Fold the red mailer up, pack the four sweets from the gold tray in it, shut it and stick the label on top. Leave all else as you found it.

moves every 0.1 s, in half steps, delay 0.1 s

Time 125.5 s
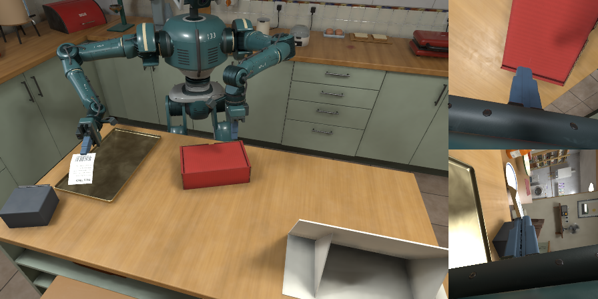C540 R385667439509519402501402481000e340622547 L511658449502599486484514598000e558601515

R627496526500496500500
R625494525
R626498528497498500500
R626494528
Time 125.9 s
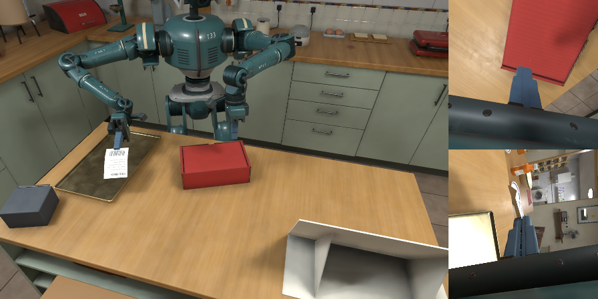C540 R412666446510520402502402480000e346628534 L511658449502599486484514598000e558601515

R626494528e569548417
R623496528500498500500e580544418
R626496528e594548423
R626494528498498499500e605548431
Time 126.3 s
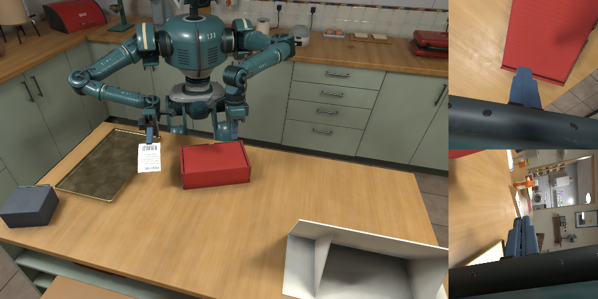C540 R439665452511519402502402482000e360639517 L511658449502599486484514598000e558601515

R625494530498498499500e614542440
R625496530e619538449
R623496528500498500500e624534460
R609498523e611528474
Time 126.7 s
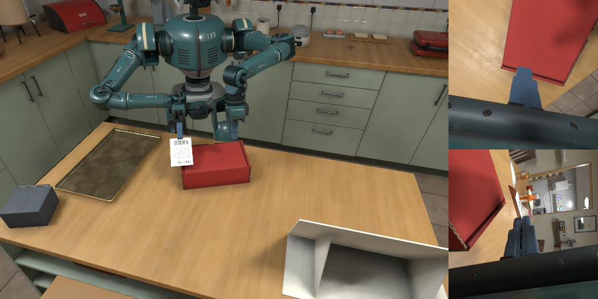C540 R466664458512518402502402482000e385648503 L511658449502599486484514598000e558601515

R591504515498498499500e592520486
R560520502
R534532490
R514524488500498500500
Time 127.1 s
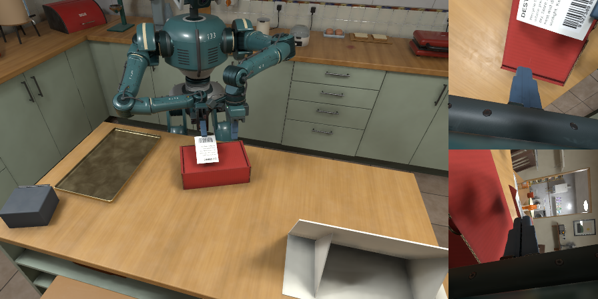C540 R486665461513517402502401483000e405653499 L511658449502599486484514598000e558601515

hold
hold
hold
hold
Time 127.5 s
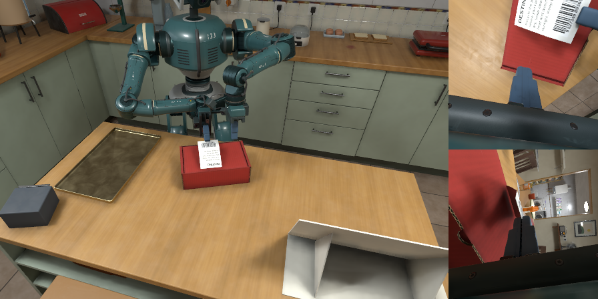C540 R487668459514517402502401483000e406654500 L511658449502599486484514598000e558601515

R498502509 L480510493
R498506516 L460522483
R497516515 L442530477500502500500
R498524509 L435534474
